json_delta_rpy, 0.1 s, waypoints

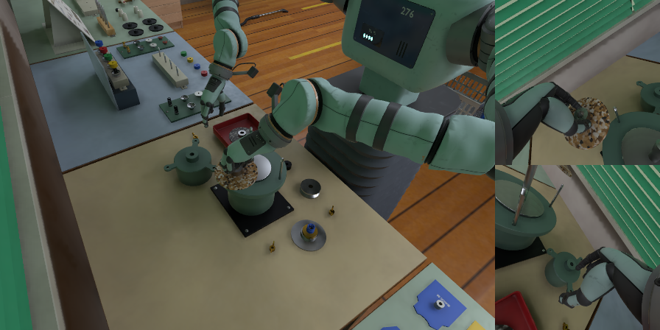R 461 -199 155, 0 0 -100, 94 34 0, 34, tips 13 7 104, 13 71 106, 5 36 62. L 545 60 236, -1 -31 -95, -100 4 -1, 12, tips 13 -22 104, 13 -56 105, 6 -37 53. Base. Camera 761 421 686, -38 -57 -73, -84 55 2

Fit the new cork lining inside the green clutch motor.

{"right": {"position": {"x": -0.4, "y": 0.2, "z": -0.6}, "rotation": {"roll": 0.6, "pitch": 0.2, "yaw": -0.2}, "thumb": {"thumb_x": 0.1, "thumb_y": -0.3, "thumb_z": 0.0}, "index": {"index_x": 0.0, "index_y": 0.5, "index_z": 0.0}, "middle": {"middle_x": 0.0, "middle_y": 0.0, "middle_z": 0.1}}, "left": {"position": {"x": -47.6, "y": -35.4, "z": 40.6}, "rotation": {"roll": -0.2, "pitch": 0.4, "yaw": -2.9}, "grip": 0.00, "thumb": {"thumb_x": 0.8, "thumb_y": -7.3, "thumb_z": -1.8}, "index": {"index_x": 1.0, "index_y": 7.5, "index_z": -1.7}, "middle": {"middle_x": -0.1, "middle_y": 0.0, "middle_z": 0.9}}, "base": {"forward": 0.0, "left": -0.3, "turn_left": 0.0}}
